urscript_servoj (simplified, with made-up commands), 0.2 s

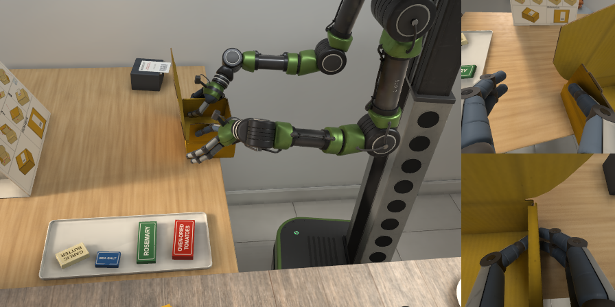R joints -2 3 87 48 -65 52, 620 -121 27, 68 8 -73, 19 -98 7, 4, tips 0 -15 143, 12 6 145, -12 5 145. L joints 12 -11 111 58 -69 46, 567 202 132, 84 -5 -55, -7 -100 -1, 99, tips 0 58 146, 12 -58 147, -12 -57 146. Torso joints 721. Base. Camera 462 1388 1096, 0 -77 -64, -100 -4 5
right: servoj([-0.0312, 0.0557, 1.5167, 0.8463, -1.1332, 0.9059])
right: rq_move(247)
right: set_thumb([0.000, -0.015, 0.143])
right: set_index([0.012, 0.006, 0.145])
right: set_middle([-0.012, 0.005, 0.145])
left: servoj([0.2027, -0.1835, 1.9430, 1.0069, -1.2028, 0.8047])
left: rq_move(55)
left: set_thumb([0.000, 0.058, 0.146])
left: set_index([0.012, -0.058, 0.147])
left: set_middle([-0.012, -0.057, 0.146])
set_torso([0.721])
set_base([0.000, 0.000, 0.0000])

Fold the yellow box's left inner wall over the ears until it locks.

right: servoj([-0.0297, 0.0426, 1.4886, 0.8876, -1.0792, 0.8270])
right: rq_move(255)
right: set_thumb([0.000, 0.001, 0.136])
right: set_index([0.012, -0.005, 0.139])
right: set_middle([-0.012, -0.006, 0.139])
left: servoj([0.0892, -0.1405, 1.9578, 0.9350, -1.1846, 1.1038])
left: rq_move(80)
left: set_thumb([0.000, 0.049, 0.147])
left: set_index([0.012, -0.050, 0.148])
left: set_middle([-0.012, -0.050, 0.147])
